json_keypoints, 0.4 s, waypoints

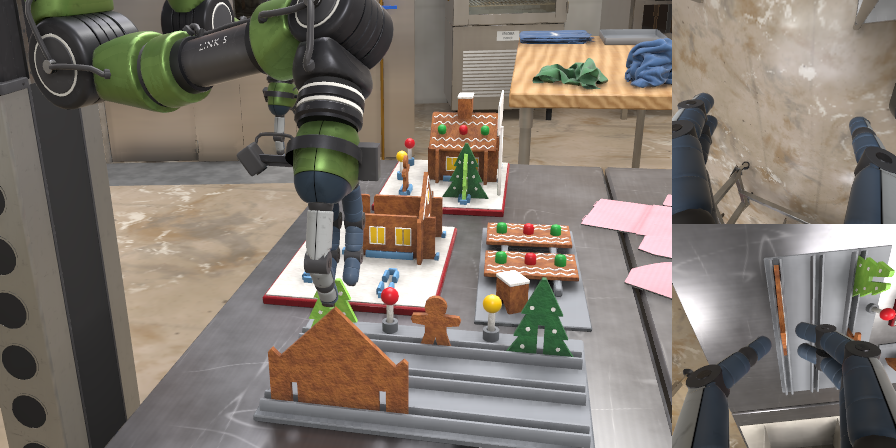R 484 -409 1036, 0 5 -100, 0 100 5, 24, tips 0 -21 145, 12 20 147, -12 20 147. L 134 596 911, 6 38 -92, -14 -91 -39, 126, tips 0 75 145, 12 -74 147, -12 -74 147. Base. Camera 653 -1046 1334, -24 91 -35, 97 24 -3
{"right": {"points": [483.9, -414.7, 1156.1, 483.7, -430.7, 1035.2, 483.6, -386.9, 1037.3], "thumb": [0.0, -21.1, 145.5], "index": [11.5, 19.5, 147.0], "middle": [-11.5, 20.3, 146.8]}, "left": {"points": [127.2, 550.4, 1022.0, 123.9, 529.9, 883.0, 144.4, 663.0, 939.7], "thumb": [0.0, 75.2, 145.4], "index": [11.5, -74.1, 146.5], "middle": [-11.5, -74.1, 146.5]}, "base": [0.0, 0.0, 0.000]}

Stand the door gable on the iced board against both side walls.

{"right": {"points": [484.0, -414.0, 1133.4, 483.8, -429.9, 1012.5, 483.7, -386.2, 1014.7], "thumb": [0.0, -21.1, 145.4], "index": [11.5, 19.3, 146.9], "middle": [-11.5, 20.2, 146.9]}, "left": {"points": [127.3, 550.3, 1022.1, 123.8, 529.8, 883.1, 144.3, 662.9, 939.8]}, "base": [0.1, 0.1, 0.000]}
